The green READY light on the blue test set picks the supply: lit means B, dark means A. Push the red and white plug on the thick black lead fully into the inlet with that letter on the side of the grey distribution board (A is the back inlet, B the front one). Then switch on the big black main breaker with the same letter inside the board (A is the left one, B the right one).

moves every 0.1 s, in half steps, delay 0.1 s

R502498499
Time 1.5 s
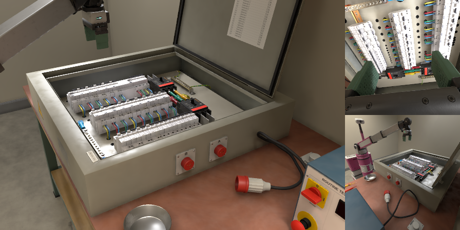C530 R437586530500600500447500585094e422546512

R514500493502494499500
R537506484504484496500
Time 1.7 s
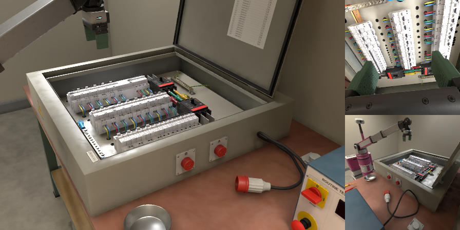C530 R438586530500600500446500584094e423546511

R563510470507474492500
R584514462508466489500
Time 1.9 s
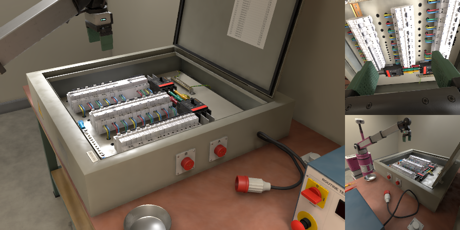C530 R444587527503600503439499579094e427547507

R593516457507460492500
R596516456503458496500
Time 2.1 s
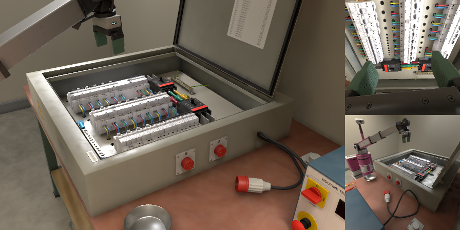C530 R454589523505600506428499569094e435549502

R597518453499458498500
R597518453497458499500
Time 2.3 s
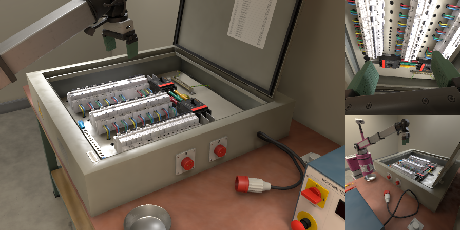C530 R464591518505600507418500557094e445551497

R595518454496458502500
R595518454497458504500
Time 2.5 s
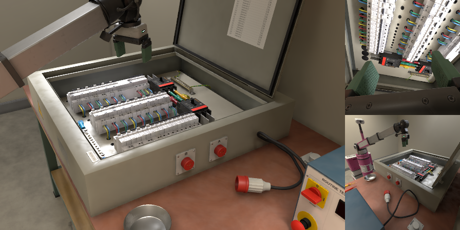C530 R475593513503600507410500543094e455553493

R595518452497458504500
R595518452497458504500
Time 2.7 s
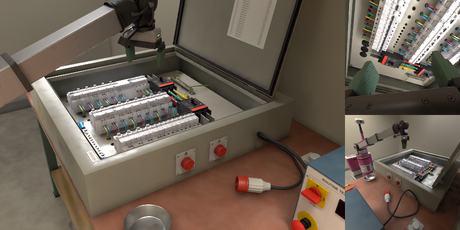C530 R485595508500600506404499528094e466555489

R595518454499458503500
R597516453499458503500
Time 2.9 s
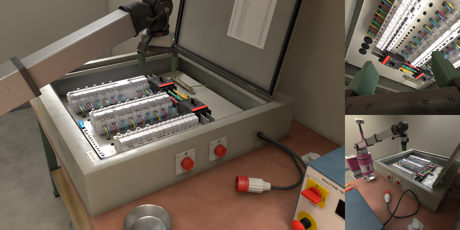C530 R495598503498600506401497513094e477556485

R595516454499458503500
R595518454499458503500
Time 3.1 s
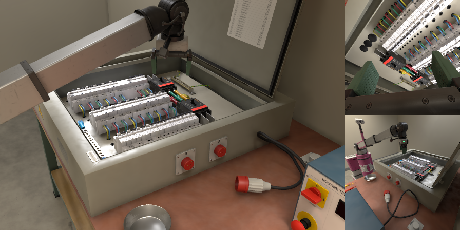C530 R506599498496600505400496497094e487558481

R595518454501458502500
R595518454502458504500
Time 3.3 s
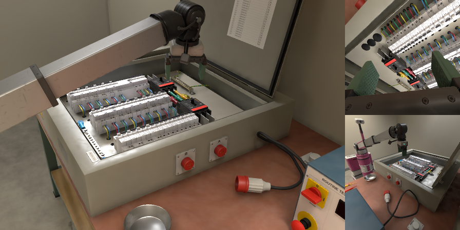C530 R516602493494600505402495481094e498560477

R595516452502458504500
R594518455502458504500
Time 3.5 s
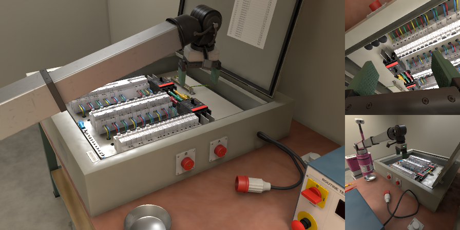C530 R526604488492600505406494466094e509562473

R595518454502458504500
R595518454502458504500
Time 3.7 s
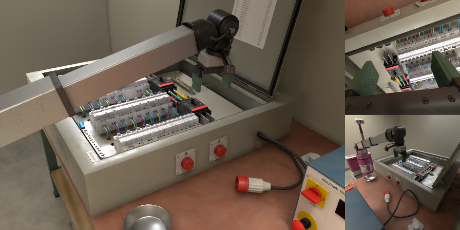C530 R536606483490599504413493452094e520564469

R595516454502458504500
R594516455504458503500
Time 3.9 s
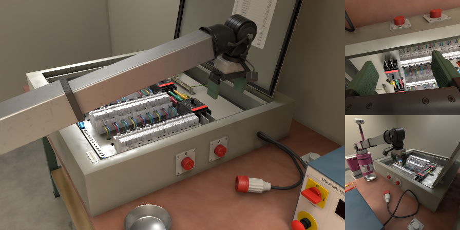C530 R547608478488599503421492439094e531565465

R594522455504458504500
R591530454504456504500
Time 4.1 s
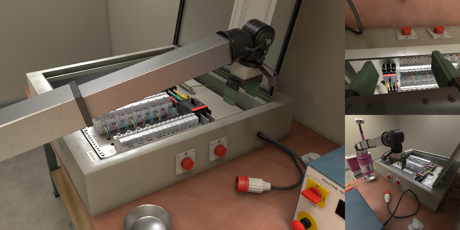C530 R557610473486599503432492427094e541567461

R587540456504454504500
R581550461506454504500
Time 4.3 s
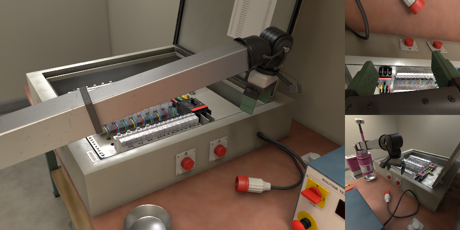C530 R566615468483599502446493416094e552571457

R572566466507454505500
R562580471507452505500
